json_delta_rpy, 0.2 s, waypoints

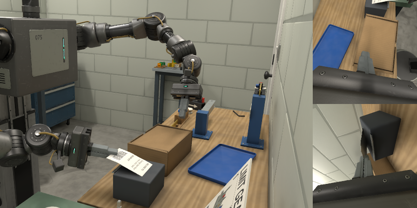R 545 -252 106, 91 37 -17, -18 0 -98, 0. L 660 63 150, 4 -64 -77, -99 6 -11, 0. Base. Camera 921 -947 482, -33 90 -27, 94 35 4

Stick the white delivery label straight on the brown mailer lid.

{"right": {"position": {"x": -1.7, "y": 8.3, "z": 41.3}, "rotation": {"roll": -0.1, "pitch": 0.1, "yaw": -0.2}}, "left": {"position": {"x": 0.1, "y": 0.8, "z": 0.9}, "rotation": {"roll": 0.0, "pitch": -0.1, "yaw": 0.2}}, "base": {"forward": -0.1, "left": 0.0, "turn_left": 0.0}}
